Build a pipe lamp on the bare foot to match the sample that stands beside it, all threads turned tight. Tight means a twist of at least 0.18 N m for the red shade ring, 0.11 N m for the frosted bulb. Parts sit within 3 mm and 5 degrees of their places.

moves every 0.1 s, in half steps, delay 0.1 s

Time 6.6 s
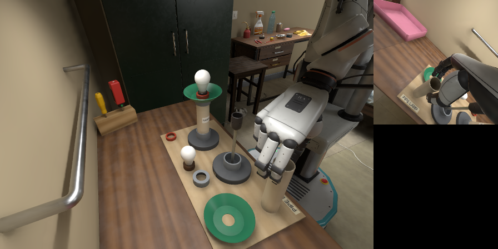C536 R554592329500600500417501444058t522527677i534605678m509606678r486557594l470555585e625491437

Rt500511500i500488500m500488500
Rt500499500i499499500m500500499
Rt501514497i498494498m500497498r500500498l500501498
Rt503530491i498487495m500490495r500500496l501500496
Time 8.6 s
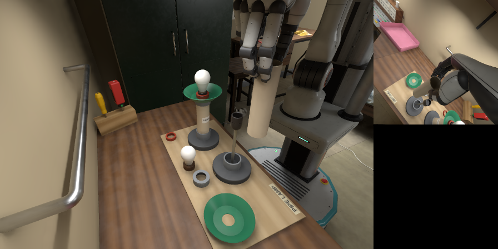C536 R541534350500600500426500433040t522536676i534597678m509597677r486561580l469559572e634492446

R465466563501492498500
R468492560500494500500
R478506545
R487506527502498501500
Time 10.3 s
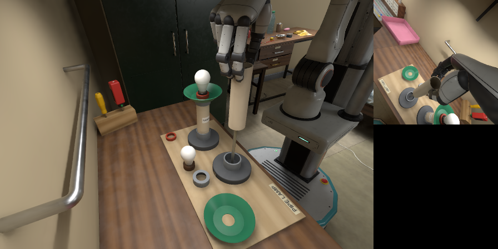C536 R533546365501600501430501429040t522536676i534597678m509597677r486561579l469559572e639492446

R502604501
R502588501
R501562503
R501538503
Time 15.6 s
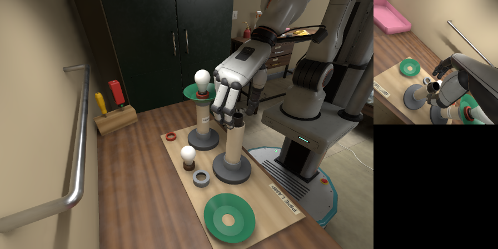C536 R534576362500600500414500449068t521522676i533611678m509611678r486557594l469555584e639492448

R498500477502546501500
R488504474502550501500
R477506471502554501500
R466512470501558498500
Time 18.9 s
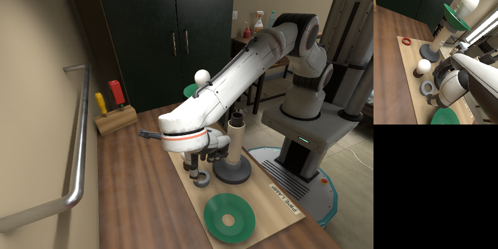C536 R506617354501600501543499590068t521522676i533611678m509611678r486557594l470555584e570529389

R500512500
R498526499
R498540499
R500544500
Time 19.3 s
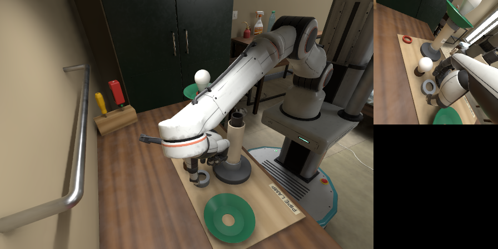C536 R505621354501600501543499590068t521522676i533611678m509611678r486557594l470555584e570531388

R502540501
R501526503
R501510503
hold
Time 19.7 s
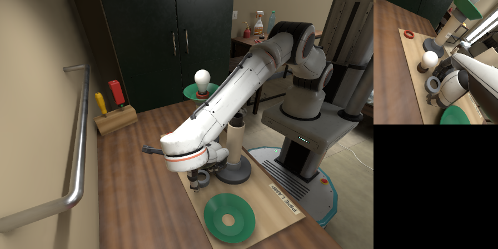C536 R505629354501600501543499590068t521522676i533611678m509611678r486557594l470555584e568534387

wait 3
Rt500503500i500497500m500497500
Rt500509500i500491500m500492500
Rt500512500i500488500m500488500
Rt500511500i500489500m500489500
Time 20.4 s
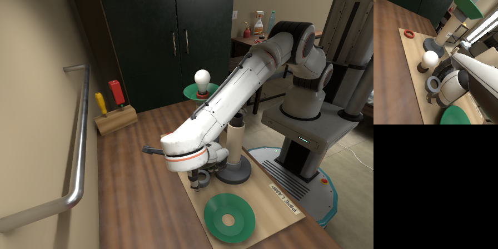C536 R505629354501600501543499590056t521527677i533604678m509605678r486557594l470555584e568534387

Rt500497500i500500499m500499500
Rt501514497i499493498m500495498r500500498l500500499
Rt503531492i498485496m499488495r500500496l500500496
Rt504543487i498479495m499482493r500500496l501501496
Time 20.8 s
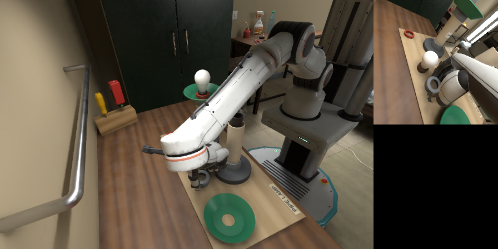C536 R505629354501600501543499590051t521529676i534602678m509601678r486557593l470555584e569534387

R501496503t504541488r500500496l501501496
R500486500i498477495m500481494r500500496l501501496
R502470496t503541488r500500496
R505444480500494500500r500501496l500501497
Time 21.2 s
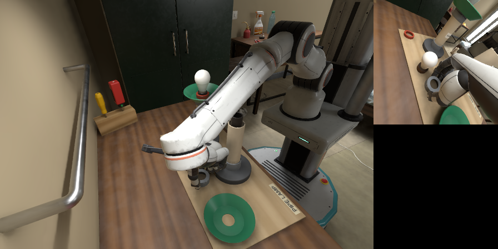C536 R505627353501600501543499590049t522531676i534601678m509600677r486557587l470557578e569533387

R507422468500484500500t504541487r500501496l500501497
R502402470500474500500t505540488i496478494m499484494r499501496l500501497
R494394486500466500500t506538489i496479495r499501497l500501497
R496384500500462500500t506537489m500485495r499502498l500501498
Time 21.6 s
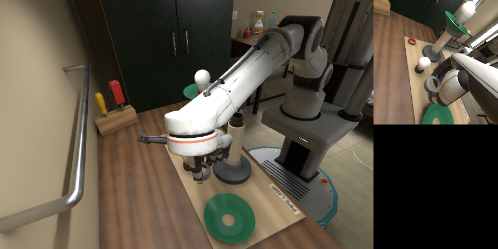C536 R505609348501600500529499596048t520531676i535601678m508599677r486558582l470558574e572530386

R504386511502464501500r500502498l500501499
R519388520502466501500l500501499
R533394527502470501500m500486495r500502499
R551398536500474500500t504536490
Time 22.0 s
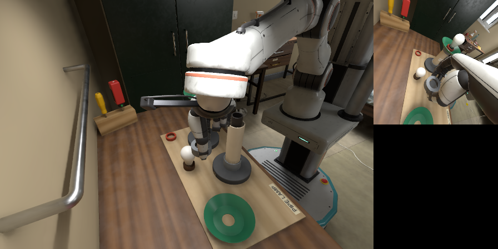C536 R507585350501600500503500600048t521531676i534602678m508599677r486560580l469559572e580519391

R562410542500476500500
R572420544502476501500
R575430546503478499500
R570446543503482499500
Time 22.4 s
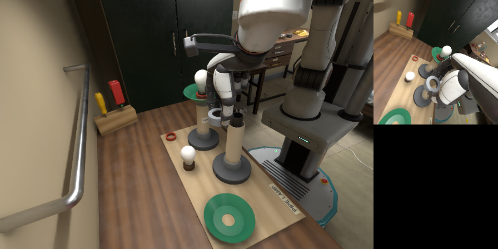C536 R521566358500600499484501599048t521531676i534601678m508599677r486561580l469560572e596502404

R559460538503486499500
R540476527504490497500
R525486517504494497500
R512496508
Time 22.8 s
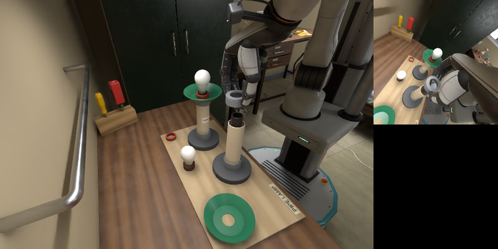C536 R532559365500600500474500597048t521531676i534601678m508599677r486561580l469560572e608495416

hold
hold
R501498503
hold
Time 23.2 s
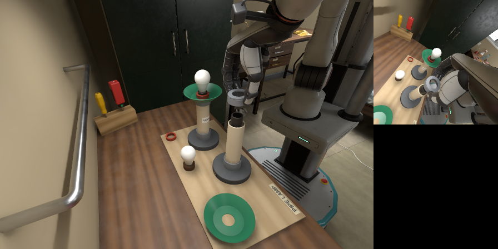C536 R533559365500600501474499597048t521531676i534601678m508599677r486561580l469560572e609495416

hold
hold
R502514505493500501500
R503532508487500500500
R504552511480500499500
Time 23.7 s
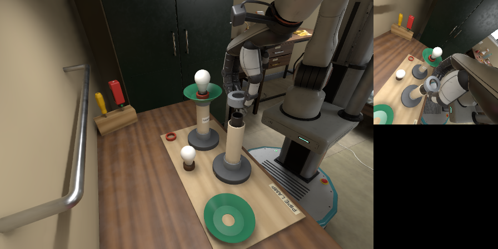C536 R533561365500600498474502596048t521531676i534601678m508599677r486561580l469560572e610494417

R504564511479500501500
R505552507486500502500
R505532504
R501518503
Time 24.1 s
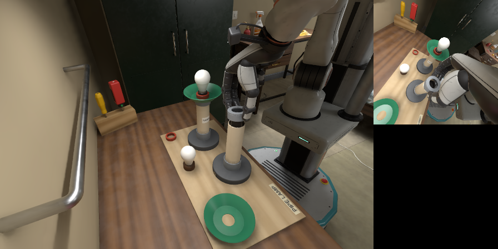C536 R534574366500599486474513596048t521531676i534601678m508599677r486561580l469560572e613493423

R499512502
R500508500
R504504497
R504502497508500502500
